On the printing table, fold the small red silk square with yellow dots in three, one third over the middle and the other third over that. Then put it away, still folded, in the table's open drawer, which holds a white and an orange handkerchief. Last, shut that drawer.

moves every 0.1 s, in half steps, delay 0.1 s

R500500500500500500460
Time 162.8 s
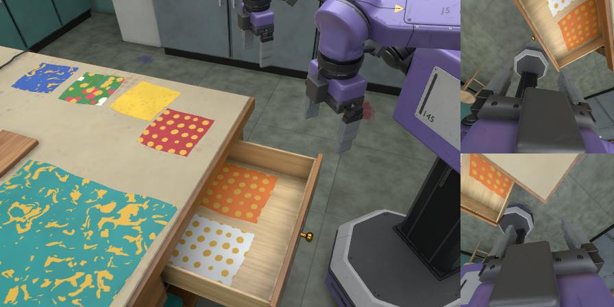C544 R508626469500600500462500592094e565600524 L535613377500600500462500592094e616562352

R491504495500496500460
R474512490500490500460
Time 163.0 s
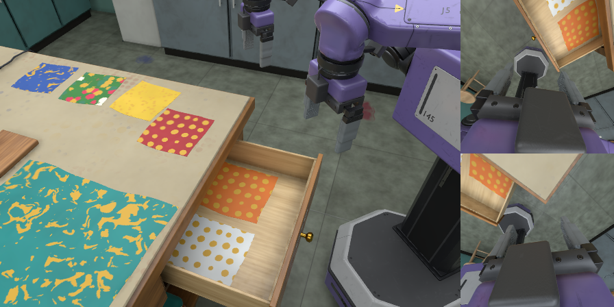C544 R508626469500600500462500592077e565600524 L535613377500600500462500592094e616562352

R446526476500478500464
R419540465500464500500
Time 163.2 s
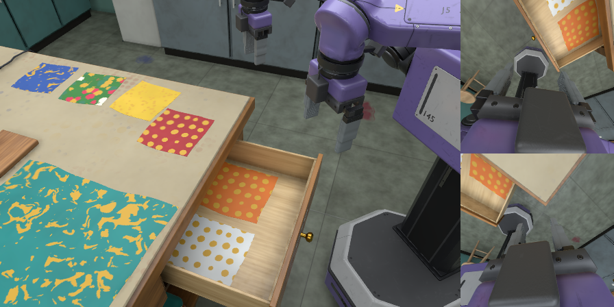C544 R505627467500600500457500590025e563598522 L535613377500600500462500592094e615562352

R396550455500456500500
R386558449500450500500
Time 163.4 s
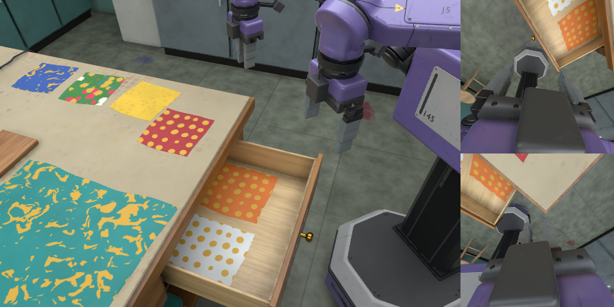C544 R499630465500600500449500586026e561598520 L535613377500600500462500592094e615562352

R384562449498450501500
R385566448500448503500
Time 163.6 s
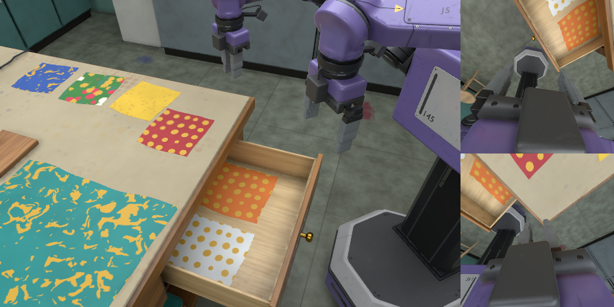C544 R487636459501600500435501576026e553595509 L535613377500600500462500592094e616562352

R386568449500448503500
R388572451500448503500
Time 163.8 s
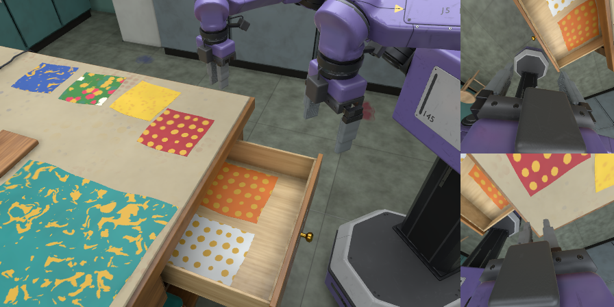C544 R478642455501600500424501565026e547596500 L535613377500600500462500592094e616562352

R393576454500454503500
R404576459500462503500
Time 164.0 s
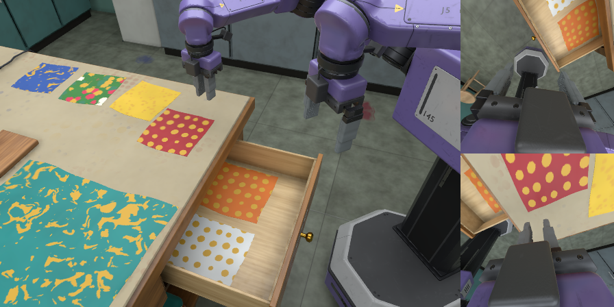C544 R469648451501600500416501554026e542599490 L535613377500600500462500592094e616562352

R424568465500472503500
R446552476
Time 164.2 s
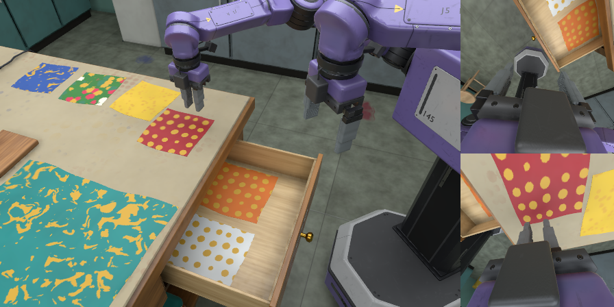C544 R462654448501600500411501546026e538603481 L535613377500600500462500592094e616562352

R469532486
hold
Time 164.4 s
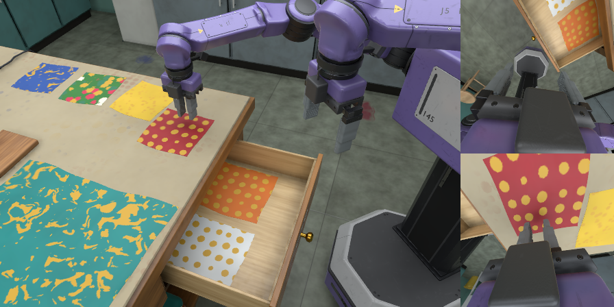C544 R458658446501600500410500543026e537606476 L535613377500600500462500592094e616562352

hold
hold
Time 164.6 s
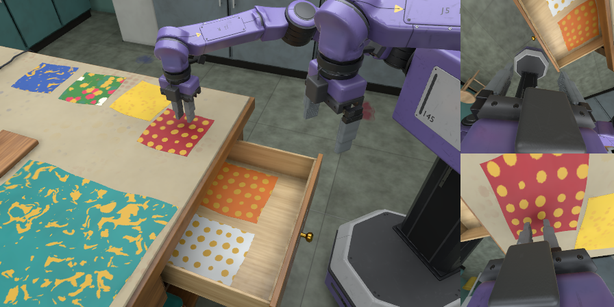C544 R458658446500600500410500543026e536607475 L535613377500600500462500592094e615562352

hold
hold
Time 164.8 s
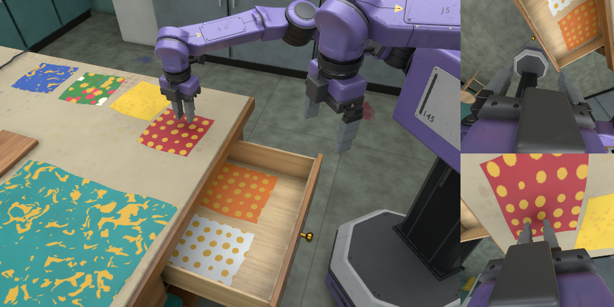C544 R458658446500600500410500543026e536607475 L535613377500600500462500592094e615562352

R500504500
R500508500
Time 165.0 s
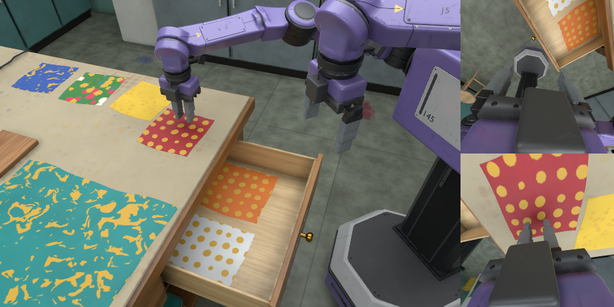C544 R458658446500600500410500543026e536607475 L535613377500600500462500592094e615562352

R500512500
R500514500
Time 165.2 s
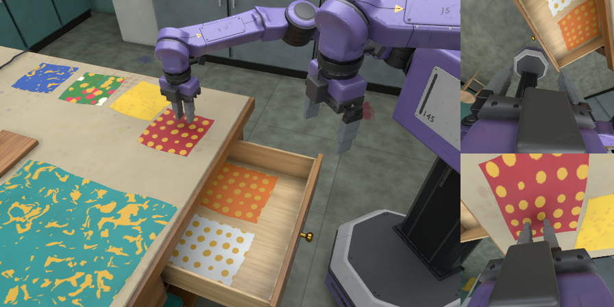C544 R458659446500600500410500543026e536607475 L535613377500600500462500592094e615562352

R500512500
R500512500
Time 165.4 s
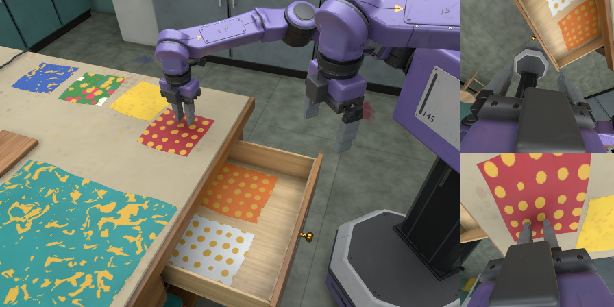C544 R458660446500600500410500543026e536607475 L535613377500600500462500592094e615562352

R500510500
R500508500
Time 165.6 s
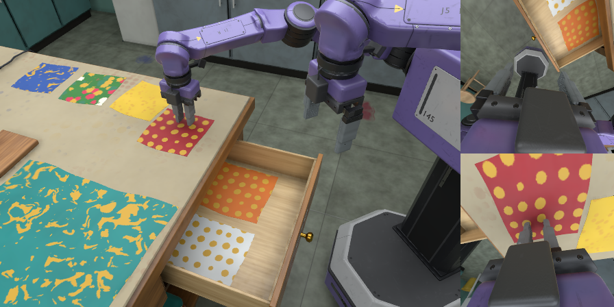C544 R458661446500600500410500543026e536608475 L535613377500600500462500592094e615562352

R500508500
R500508500
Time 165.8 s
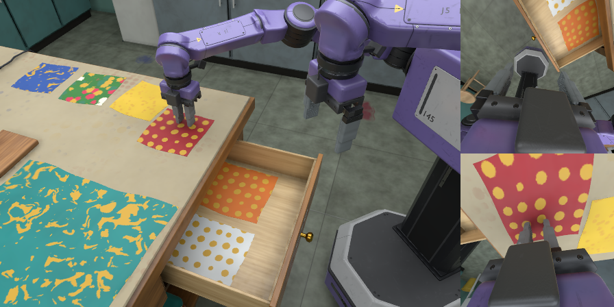C544 R457662446500600500410500543026e536608476 L535613377500600500462500592094e615562352

R500510500
R500508500
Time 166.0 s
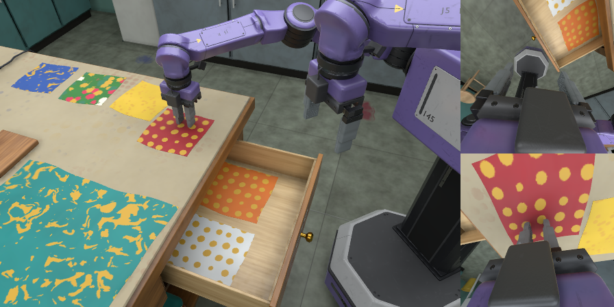C544 R457663446500600500410500543026e536609476 L535613377500600500462500592094e615562352

R500508500
R500500500
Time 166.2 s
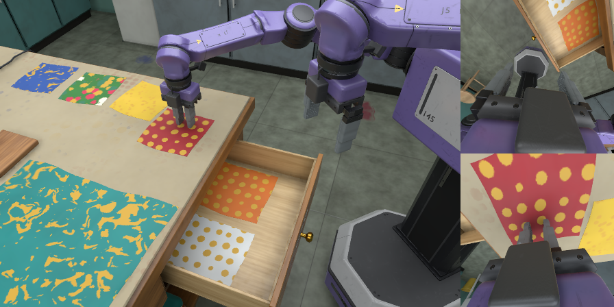C544 R457663446500600500410500543026e536609476 L535613377500600500462500592094e615562352

hold
hold
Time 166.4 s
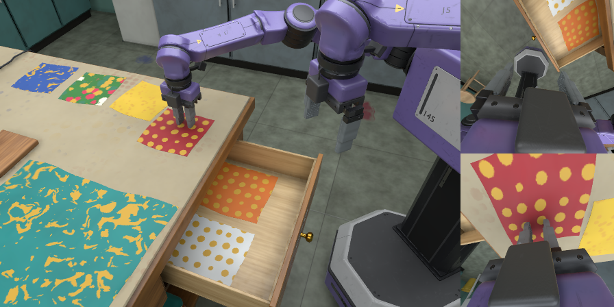C544 R458663446500600500410500543026e536609476 L535613377500600500462500592094e615562352

hold
hold
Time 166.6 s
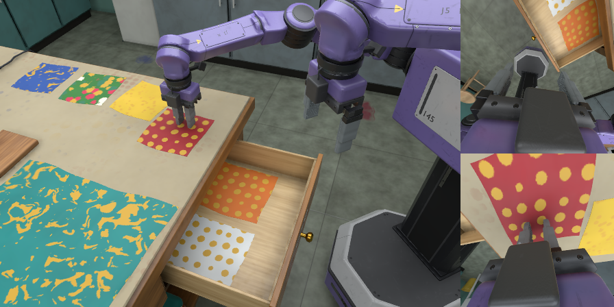C544 R457663446500600500410500543026e536609476 L535613377500600500462500592094e615562352

hold
R500502500
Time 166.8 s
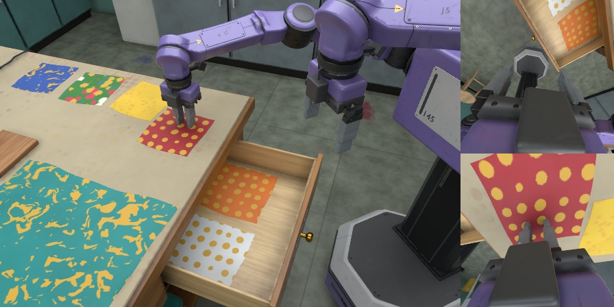C544 R457663446500600500410500543026e536609476 L535613377500600500462500592094e615562352

R501502502
R506504508
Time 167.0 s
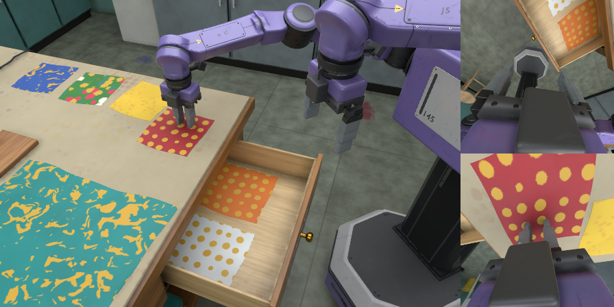C544 R458663446500600500410500543026e536609476 L535613377500600500462500592094e615562352

R515502516
R530502532
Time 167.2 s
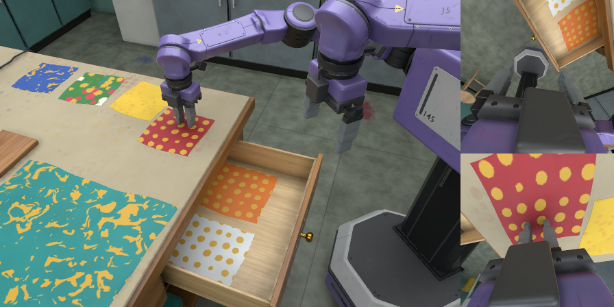C544 R458663447500600500410500543026e536608478 L535613376500600500462500592094e615562352

R544502547
R556502558
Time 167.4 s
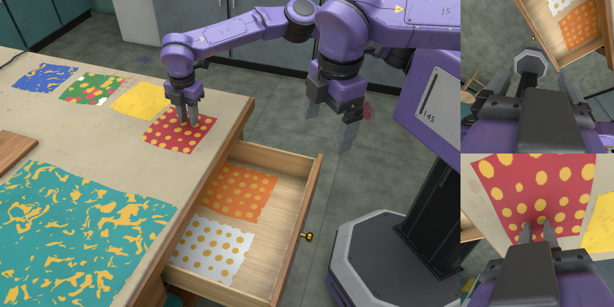C544 R460663449500600500410499543026e537607481 L535613376500600500462500592094e615562352

R561502561
R562502563
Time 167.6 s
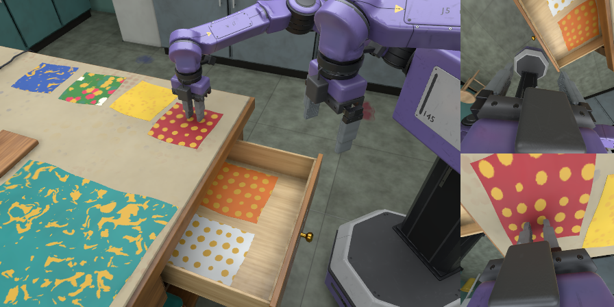C544 R465663454499600500410499543026e539606489 L535613377500600500462500592094e615562352

R561502561
R558502561
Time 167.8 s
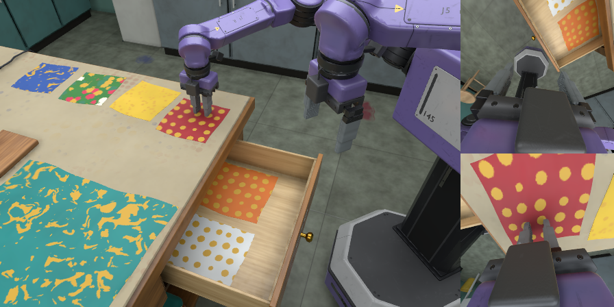C544 R471663460499600500410499543026e545605502 L535613377500600500462500592094e615562352

R555502556
R543502545
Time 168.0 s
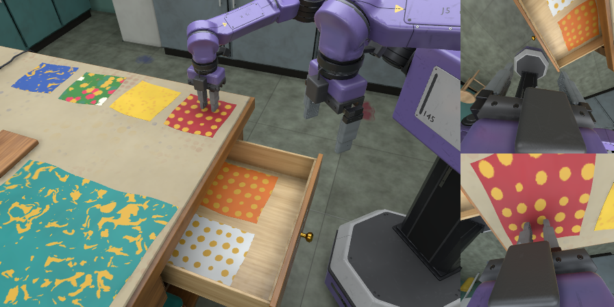C544 R475663464499600500410499543026e546605505 L535613377500600500462500592094e615562352

R532502531
R518494516
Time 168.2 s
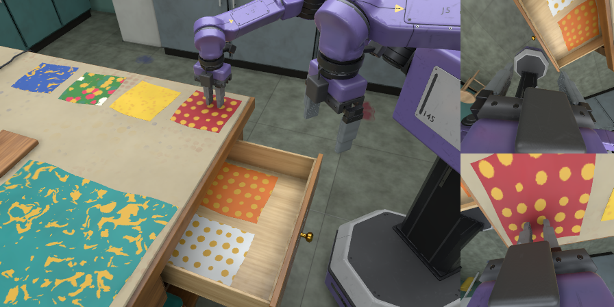C544 R478663468499600500410499543026e550606511 L535613377500600500462500592094e615562352

R509484505
R512468486
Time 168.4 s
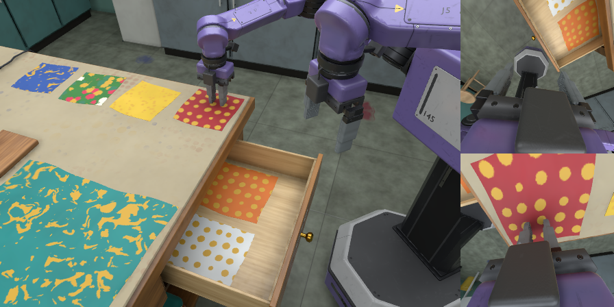C544 R480663470500600500410500543026e551606513 L535613377500600500462500592094e615562352

R523460464501500502500
R539466439502500503500
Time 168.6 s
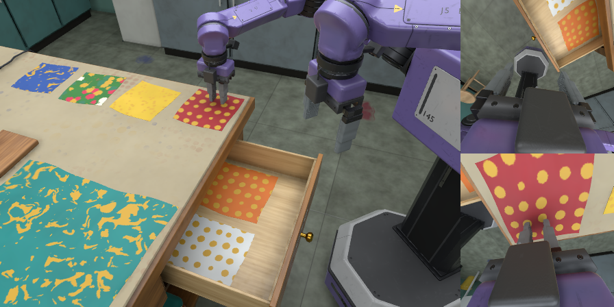C544 R481660469500600500410500543026e552606513 L535613377500600500462500592094e615562352

R549480426
R547492430502500503500
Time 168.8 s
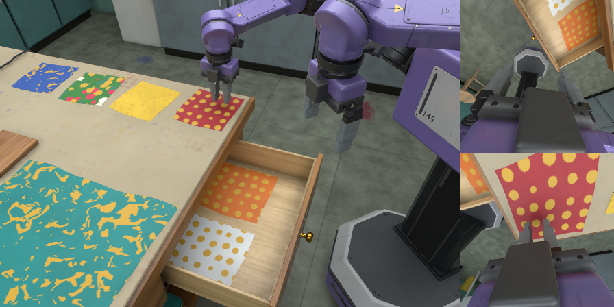C544 R485657462498600501410498543026e552604513 L535613377500600500462500592094e615562352

R536498446
R521500468500500503500
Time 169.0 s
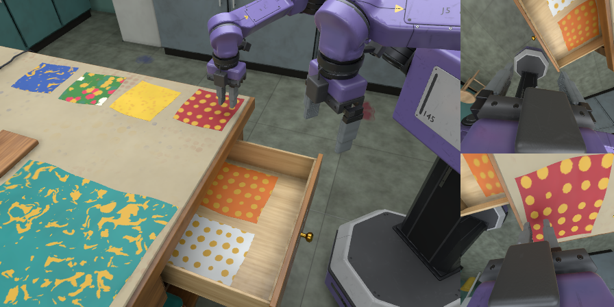C544 R489657456497600502410497543026e552603512 L535613377500600500462500592094e615562352

hold
hold
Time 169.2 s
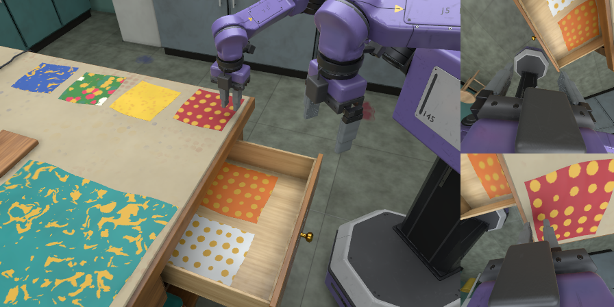C544 R490657455497600502410496543026e552603512 L535613377500600500462500592094e615562352

hold
R499512498
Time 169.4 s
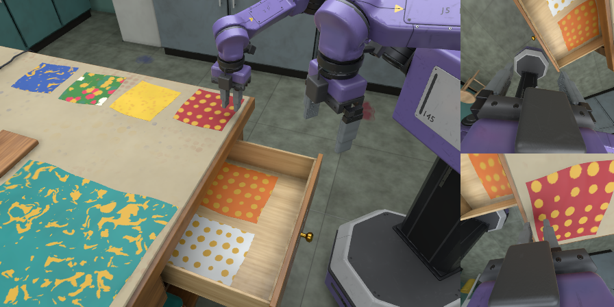C544 R490657455497600501410496543026e552603513 L535613377500600500462500592094e615562352

R498524497500498500500
R498532497
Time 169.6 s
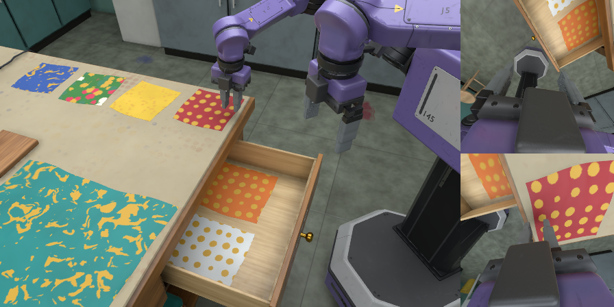C544 R490658455497600501410496543026e552603513 L535613377500600500462500592094e615562352

R499530498
R500526500
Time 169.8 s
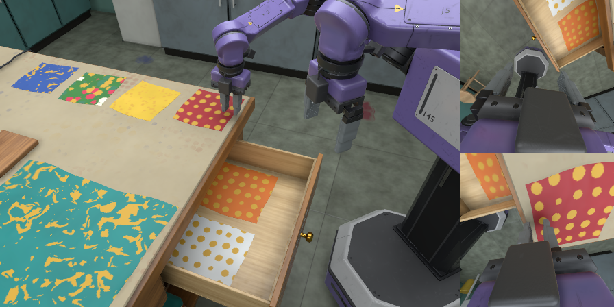C544 R490660454497600501410496543026e551604512 L535613377500600500462500592094e615562352

R500520500
hold
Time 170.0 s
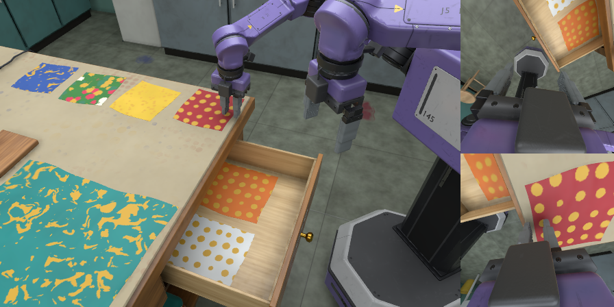C544 R490662454497600501410496543026e551605512 L535613377500600500462500592094e615562352

R498506501500500500491
hold
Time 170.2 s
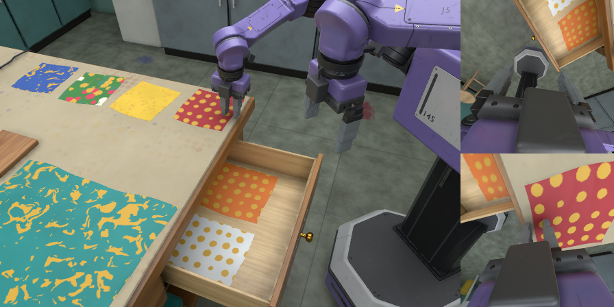C544 R490663454496600501410496543025e551605512 L535613377500600500462500592094e615562352

R496506501500500500484
R494506502
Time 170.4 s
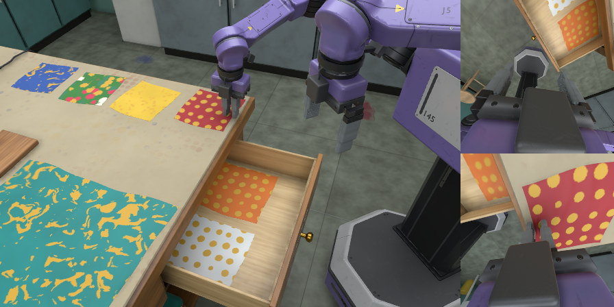C544 R489663454496600501410496543007e551605512 L535613377500600500462500592094e615562352

R495506504502500499495
R495506504
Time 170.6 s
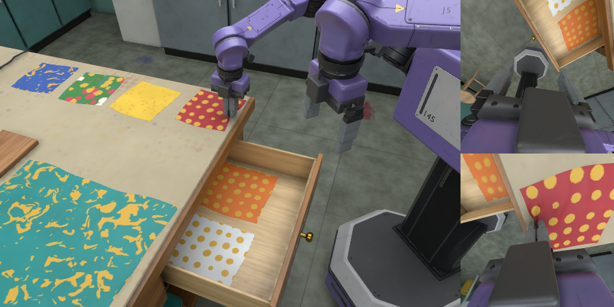C544 R489663454496600501410496543002e551605512 L535613377500600500462500592094e615562352

R495504504499500496500
R495502504489500476500
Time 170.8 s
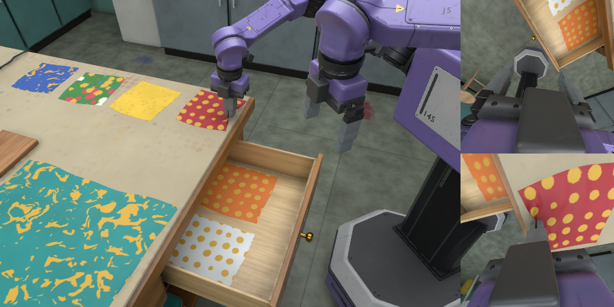C544 R489663455497600502410497542002e551605512 L535613377500600500462500592094e615562352

R495496504480500455500
R495494504472500438500
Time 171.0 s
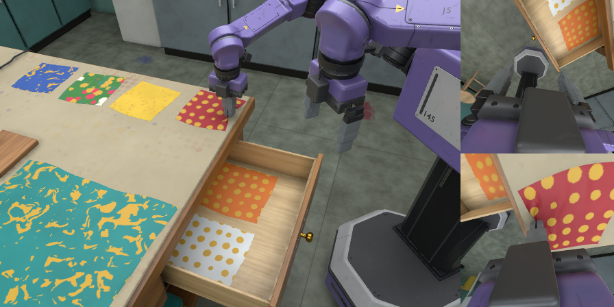C544 R489663455503600499410503542002e550605511 L535613377500600500462500592094e615562352

R494492502467502432500
R494490502466502430500
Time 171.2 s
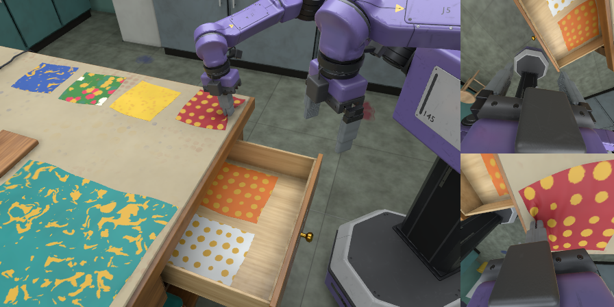C544 R488662455527596489413529541002e546605504 L535613377500600500462500592094e616562352

R494490502466502435500
R490490503474500447500
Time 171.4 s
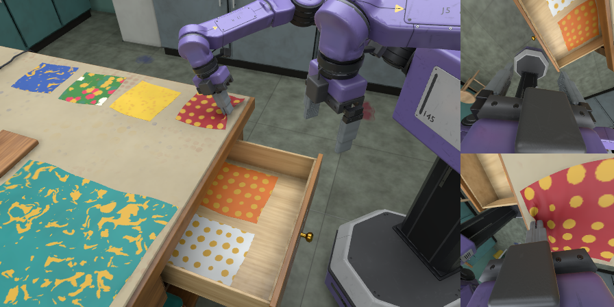C544 R488662456545587480422549538002e541607496 L535613377500600500462500592094e616562352

R486486501480500465500
R480486503491500489500
